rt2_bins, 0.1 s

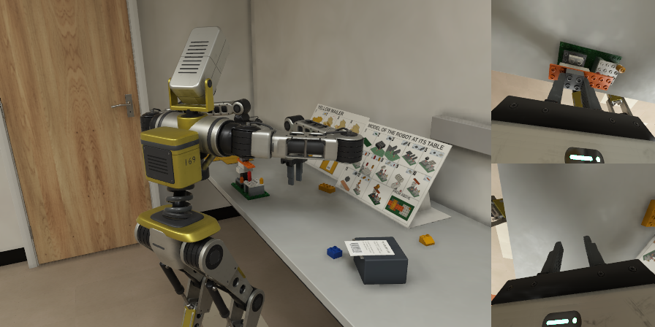R 310 -231 112, 0 0 -100, 100 -5 0, 40. L 376 61 139, 1 0 -100, -49 -87 0, 30. Base. Camera -881 -964 644, 74 60 -32, 62 -79 -4

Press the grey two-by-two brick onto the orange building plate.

0 128 128 128 128 128 128 162 128 128 125 128 128 128 207 128 128 128
